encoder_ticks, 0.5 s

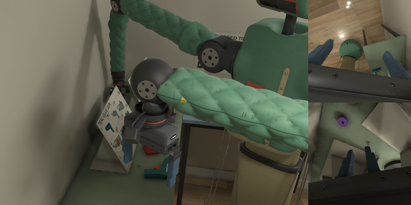R joints 1 106 -108 90 37 42 -25, -49 -891 917, 17 28 -94, -96 28 -9, 24. L joints 102 24 -86 91 101 -98 68, 797 -26 1415, 0 0 -100, 0 -100 0, 110. Torso joints 896. Base. Camera 1273 329 1888, -71 -53 -46, -62 79 5
2064,3260,815,3068,2466,2529,1759,24,3205,2317,1065,3078,3194,935,2822,110,896,0,0,2048

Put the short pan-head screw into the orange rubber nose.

2005,3187,892,3031,2275,2566,1809,24,3206,2317,1065,3079,3195,935,2822,110,896,0,0,2048
